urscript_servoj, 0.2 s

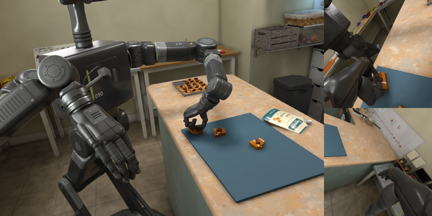R joints 66 64 -41 130 -113 98 -127, 402 -268 1132, 0 0 -100, 100 0 0, 96, tips 15 -12 123, 21 106 124, 4 106 125, -13 107 122, -28 104 102. L joints 84 50 -101 106 116 -92 -116, 309 222 936, 0 0 -100, 98 20 0, 3, tips 19 -33 106, 19 -58 108, 7 -44 71, -10 -41 63, -21 -39 57. Torso joints 352. Base. Camera 781 -538 1458, -58 69 -42, 79 60 -10
servoj([1.1592, 1.1191, -0.7072, 2.2630, -1.9692, 1.7046, -2.2135]) # right
rq_move(0) # right
set_thumb([0.015, -0.012, 0.123]) # right
set_index([0.021, 0.106, 0.124]) # right
set_middle([0.004, 0.106, 0.125]) # right
set_ring([-0.013, 0.107, 0.122]) # right
set_little([-0.028, 0.104, 0.102]) # right
servoj([1.4709, 0.8772, -1.7565, 1.8417, 2.0236, -1.5972, -2.0180]) # left
rq_move(248) # left
set_thumb([0.019, -0.033, 0.106]) # left
set_index([0.019, -0.058, 0.108]) # left
set_middle([0.007, -0.044, 0.071]) # left
set_ring([-0.010, -0.041, 0.063]) # left
set_little([-0.021, -0.039, 0.057]) # left
set_torso([0.352])
set_base([0.000, 0.000, 0.0000])

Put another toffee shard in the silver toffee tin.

servoj([1.1590, 1.1188, -0.7076, 2.2639, -1.9699, 1.7048, -2.2126]) # right
servoj([1.4974, 0.9453, -1.7391, 1.8682, 2.0631, -1.5935, -1.9586]) # left
rq_move(255) # left
set_thumb([0.018, -0.040, 0.103]) # left
set_index([0.021, -0.049, 0.104]) # left
set_middle([0.007, -0.044, 0.068]) # left
set_ring([-0.010, -0.041, 0.061]) # left
set_little([-0.020, -0.040, 0.055]) # left
set_base([0.000, 0.000, 0.0001])
